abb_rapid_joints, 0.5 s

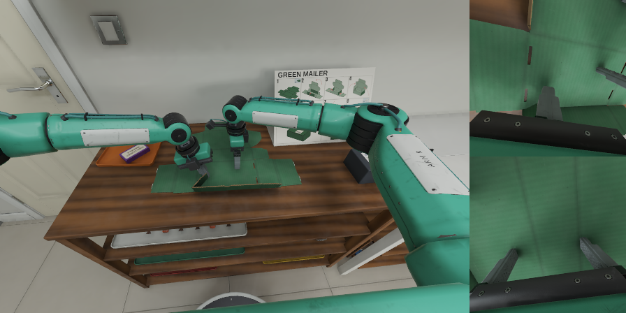R joints 87 19 -96 80 88 -83 -29, 653 -52 15, 0 0 -100, 100 0 0, 109. L joints 96 33 -106 106 97 -61 68, 550 63 31, -1 -28 -96, -2 -96 28, 0. Torso joints 533. Base. Head -5 45. Camera 136 -6 527, 71 -6 -71, -8 -100 0
T_ROB_R: MoveAbsJ [87.4,19.3,-96.2,80.1,88.5,-82.6,-28.9], vmax, fine, tool0;
T_ROB_R: g_MoveTo 109.3;
T_ROB_L: MoveAbsJ [95.8,33.4,-106.5,105.5,97.3,-60.8,67.8], vmax, fine, tool0;
T_ROB_L: g_MoveTo 0.0;
Set_torso [532.9];
Set_base [0.0,0.0,0.0];
Set_head [-4.6,44.8];

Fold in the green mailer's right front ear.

T_ROB_R: MoveAbsJ [90.5,23.5,-94.0,86.2,89.8,-85.8,-24.3], vmax, fine, tool0;
T_ROB_R: g_MoveTo 99.5;
T_ROB_L: MoveAbsJ [97.0,30.4,-106.8,99.8,97.2,-65.0,65.9], vmax, fine, tool0;
T_ROB_L: g_MoveTo 22.0;
Set_base [0.0,-0.1,0.0];
